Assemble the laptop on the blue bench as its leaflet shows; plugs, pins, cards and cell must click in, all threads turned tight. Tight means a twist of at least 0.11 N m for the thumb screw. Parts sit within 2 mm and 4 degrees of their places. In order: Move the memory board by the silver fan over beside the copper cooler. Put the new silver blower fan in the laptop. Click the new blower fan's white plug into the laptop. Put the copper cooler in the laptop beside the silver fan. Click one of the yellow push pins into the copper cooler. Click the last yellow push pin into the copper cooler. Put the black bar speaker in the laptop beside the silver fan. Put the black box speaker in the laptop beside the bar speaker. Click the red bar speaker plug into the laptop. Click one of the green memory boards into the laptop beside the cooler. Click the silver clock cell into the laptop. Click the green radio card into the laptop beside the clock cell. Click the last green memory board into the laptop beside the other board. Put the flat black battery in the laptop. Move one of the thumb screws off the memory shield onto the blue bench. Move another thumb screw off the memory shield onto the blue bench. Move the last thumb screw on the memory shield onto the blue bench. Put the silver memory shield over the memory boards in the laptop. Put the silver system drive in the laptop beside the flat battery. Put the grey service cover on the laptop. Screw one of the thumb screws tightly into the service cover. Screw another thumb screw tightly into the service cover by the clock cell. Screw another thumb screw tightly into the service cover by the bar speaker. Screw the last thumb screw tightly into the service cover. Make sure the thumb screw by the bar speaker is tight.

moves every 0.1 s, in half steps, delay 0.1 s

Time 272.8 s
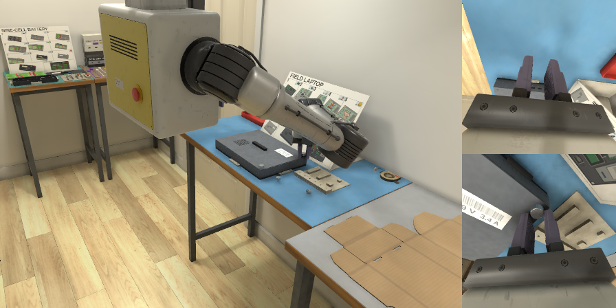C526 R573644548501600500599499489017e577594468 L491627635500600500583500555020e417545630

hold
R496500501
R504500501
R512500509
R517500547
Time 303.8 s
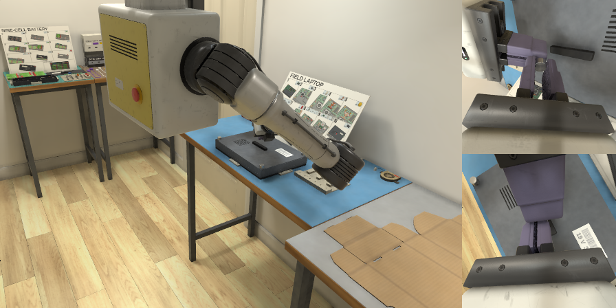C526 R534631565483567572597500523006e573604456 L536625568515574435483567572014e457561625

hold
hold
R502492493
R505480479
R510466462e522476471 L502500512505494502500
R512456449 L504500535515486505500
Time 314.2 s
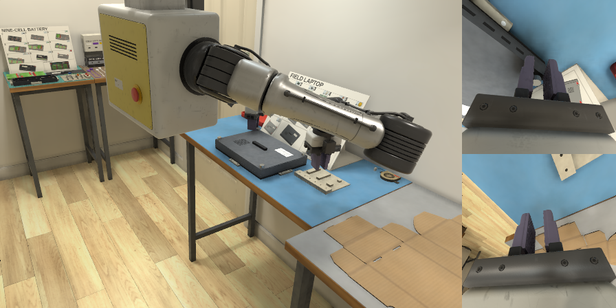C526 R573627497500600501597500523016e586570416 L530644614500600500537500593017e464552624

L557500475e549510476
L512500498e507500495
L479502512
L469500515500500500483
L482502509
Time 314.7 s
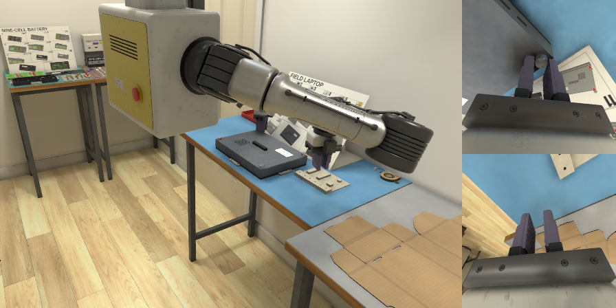C526 R574627496500600500597500523016e586570416 L538644611500600500537500593017e471553621

hold
hold
hold
hold
L501498502500508500500
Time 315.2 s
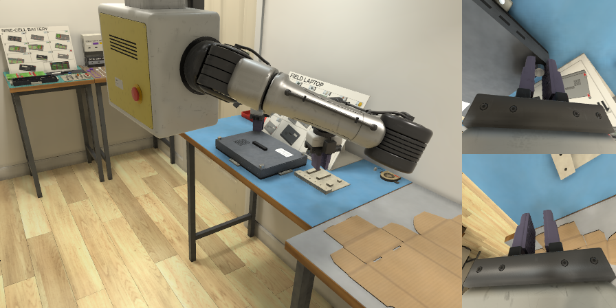C526 R573627496500600500597500523016e586570416 L536644612500600500537500593014e469552622

L501498502500546500500
L501498502500586500500e498500501
L501498502500606500500
L500500500500612500500e500500500
L500500500499612498500
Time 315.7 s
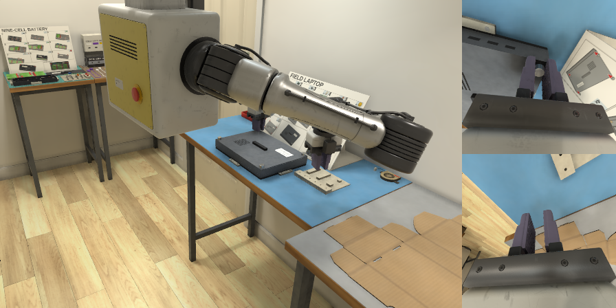C526 R573627497500600500597500523016e586570416 L536644612500600500584500554014e468553622

L500500500500604500500e500500500
L500500500500566500500
L499500498500526500500
hold
hold
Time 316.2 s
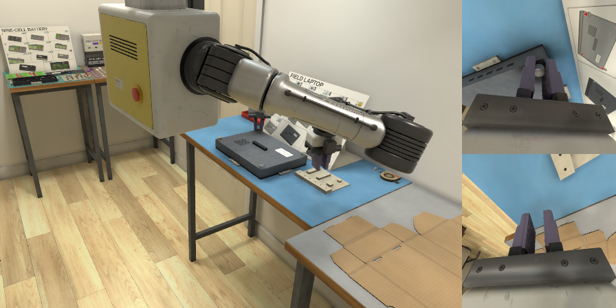C526 R574627497500600500597500523016e586570416 L536644612500600500600500497014e468553622

hold
hold
L499500498500500500510
hold
hold
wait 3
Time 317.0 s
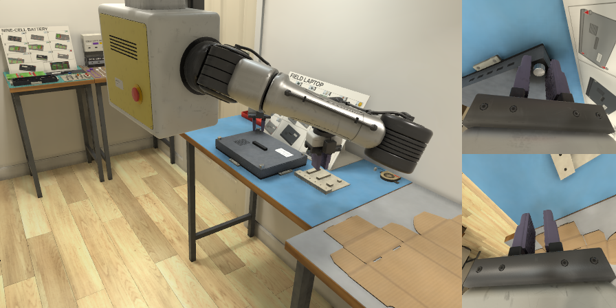C526 R573627497500600500597500523016e586570416 L536644612500600500600500497024e468553622

L501486502
L500466500
L500448500
L501440502
L501442502e489462506
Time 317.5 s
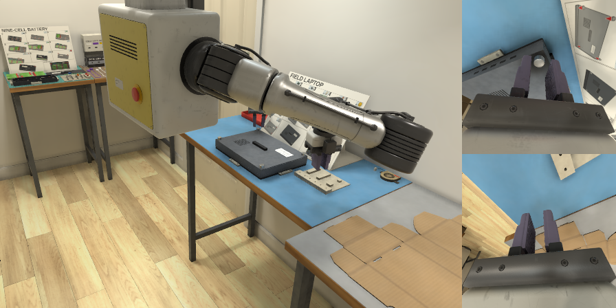C526 R574627497500600500597500523016e586570416 L536638612500600500600500497024e466550623

L500448500e492462503
L500462500
L498482501
hold
L500500500
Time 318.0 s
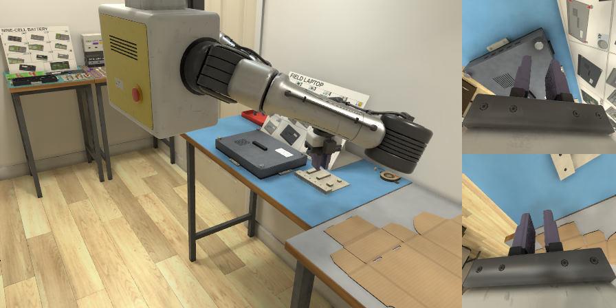C526 R573627497500600500597500523016e586570416 L536626612500600500600500497024e464542624

hold
hold
hold
L500502500
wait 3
L480502486500482500503
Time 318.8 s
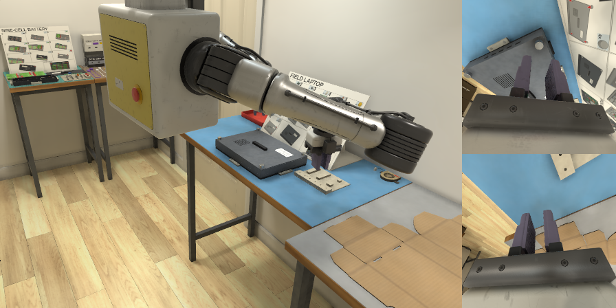C526 R574627497500600500597500523016e586570416 L536627612500600500600500497024e464542624

L460504472500460500500
L438506458500442500500
L425508450500430500500
L418508444500424500500e454490514
L417508440498420501500e452508513
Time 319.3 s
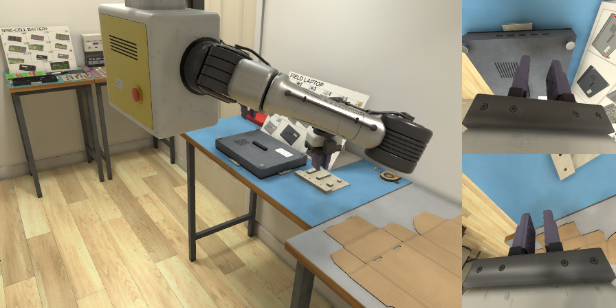C526 R574627497500600500597500523016e586570416 L522628603500600500591499542027e456541627

Re500502500 L418508442498420501500e441526515
L417510445498420501500
L424514448500426500500
L434524453501434502500
L457536469499456503500
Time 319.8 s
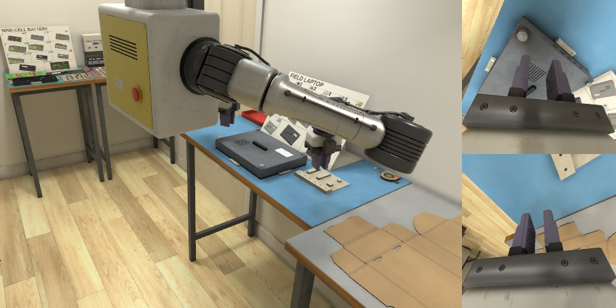C526 R573627497500600500597500523016e586570416 L501631588501600500542499591027e442546630

L478544485498478501500
L492530496500492500500
L497510499
hold
L500500500
L500502500
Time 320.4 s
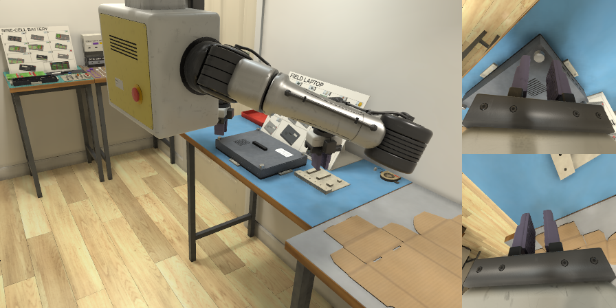C526 R574627497500600500597500523016e586570416 L496638585500600500527500596027e440552630

L498514501
L494524502
L494524502
L496518501
L500514500e506502500
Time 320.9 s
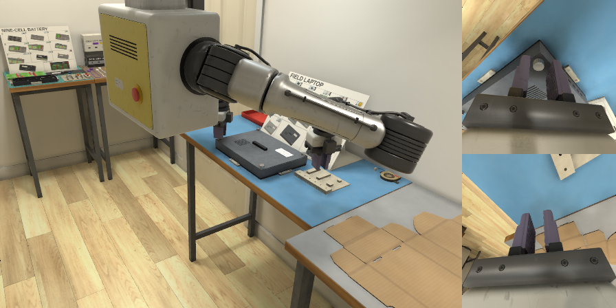C526 R573627497500600500597500523016e586570416 L495642585500600500527500596027e440554630

L500514500
hold
hold
hold
L500500500500500500473
hold
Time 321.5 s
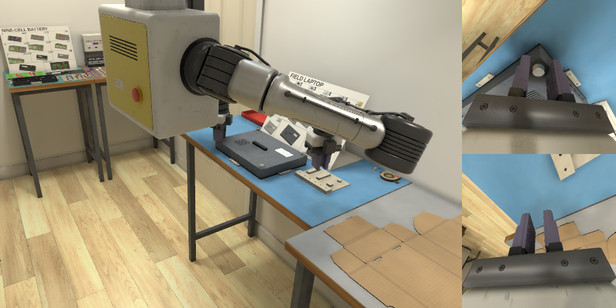C526 R574627497500600500597500523016e586570416 L495644585500600500527500596027e441555630

hold
hold
hold
hold
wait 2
L500500500500544500500e492508501
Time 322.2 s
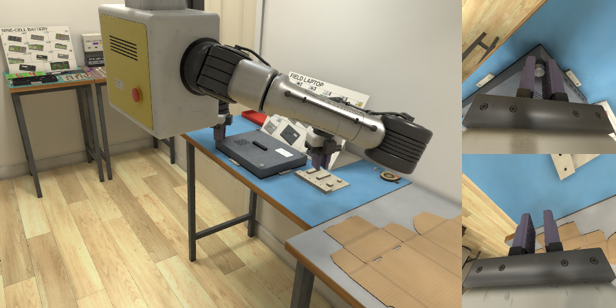C526 R574627497500600500597500523016e586570416 L495644585500600500527500596014e441555630

L500500500500588500500
L500500500500606500500e498500501
L502500499500598500500
L500500500500564500500
hold
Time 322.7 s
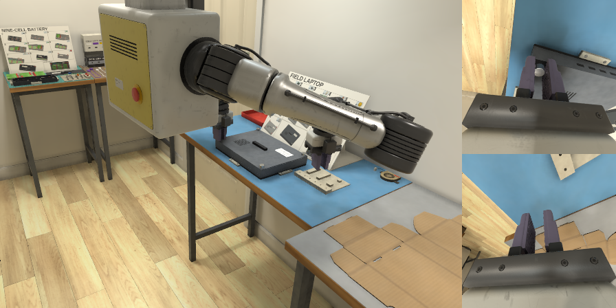C526 R574627497500600500597500523016e586570416 L495644585500600500581500558015e441556630

hold
L500500500500500500500
L500500500500506500500
L500500500500532500500
L500500500500560500500e494508500
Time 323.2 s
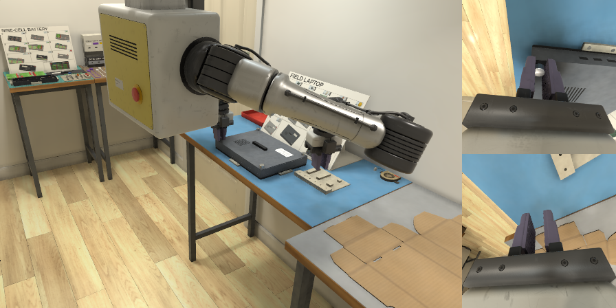C526 R574627497500600500597500523016e586570416 L495644585500600500588500548014e442555630

L500500500500576500500
L500500500500574500500
L500500500500548500500
hold
hold
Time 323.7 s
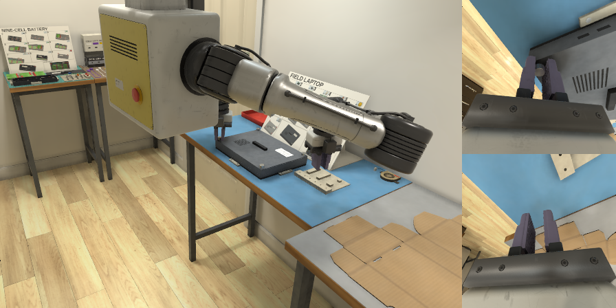C526 R574627497500600500597500523016e586570416 L495644585500600500600500495014e442554630

hold
L500500500500532500500e489514500
L500500500500564500500
L500500500500578500500
L500500500500574500500e494502502
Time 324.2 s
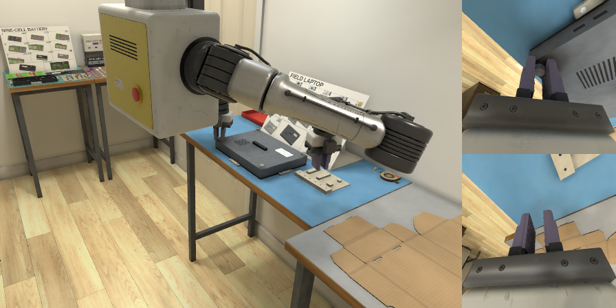C526 R573627497500600500597500523016e586570416 L495644585500600500596500472014e441556630

L500500500500548500500
hold
hold
hold
L500500500500532500500
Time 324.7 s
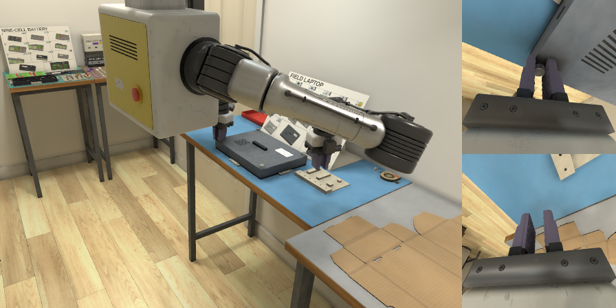C526 R574627497500600500597500523016e586570416 L495644585500600500580500440014e441556630

L500500500500564500500e506492500
L500500500500578500500e496508499
L500500500500574500500
L500500500500546500500
L501500502500518500500
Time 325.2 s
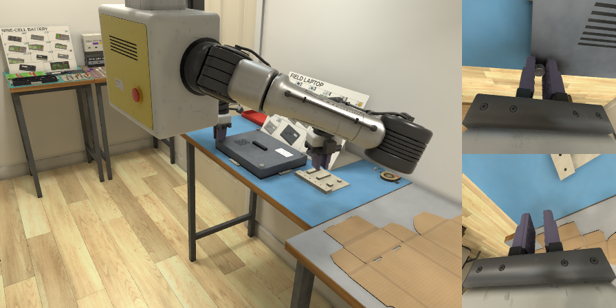C526 R573627497500600500597500523016e586570416 L495644585500600500542500409014e441556630

hold
hold
L500500500500500500512
hold
hold
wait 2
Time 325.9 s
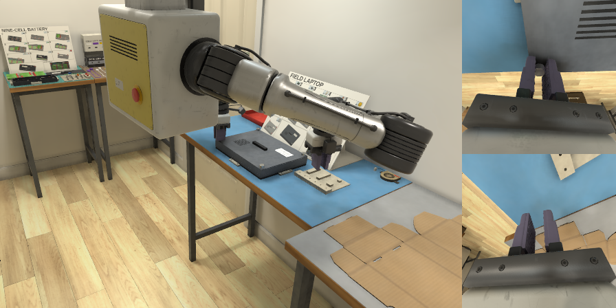C526 R574627497500600500597500523016e586570416 L495644585500600500535500406017e441555630

hold
L500496500
L500478500
L501456502
L501444502
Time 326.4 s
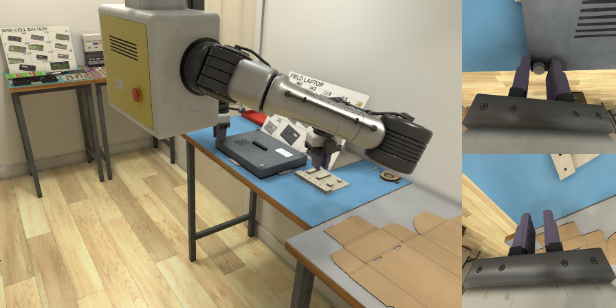C526 R574627496500600500597500523016e586570416 L495643585500600500535500406026e441554630

L500442500
L499444498
L500452500
L500472500
hold
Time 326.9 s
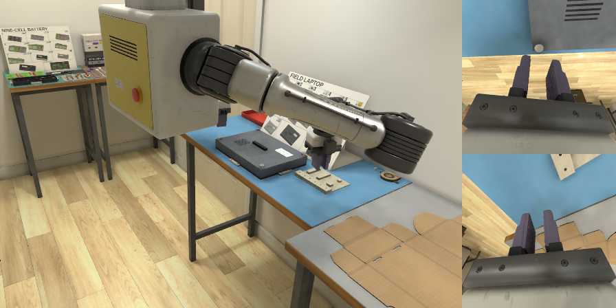C526 R574627497500600500597500523016e586570416 L495628585500600500535500406026e437546631

hold
hold
L500500500
hold
hold
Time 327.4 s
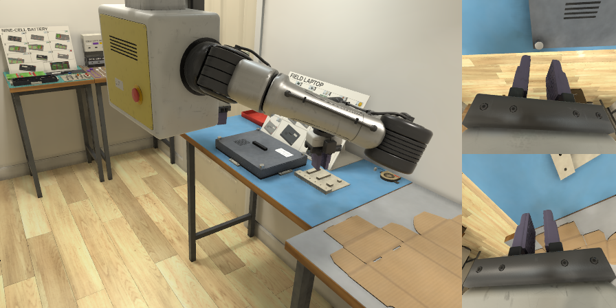C526 R574627497500600500597500523016e586570416 L495627585500600500535500406026e437546631

hold
hold
hold
hold
hold
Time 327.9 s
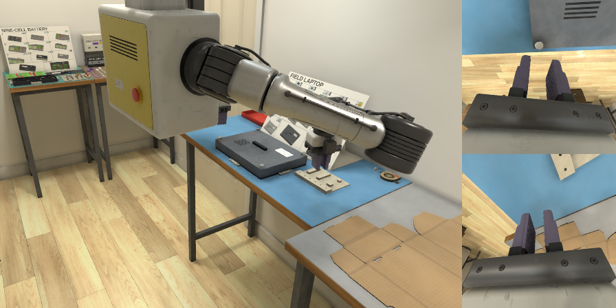C526 R574627497500600500597500523016e586570416 L495627585500600500535500406026e437546631

done
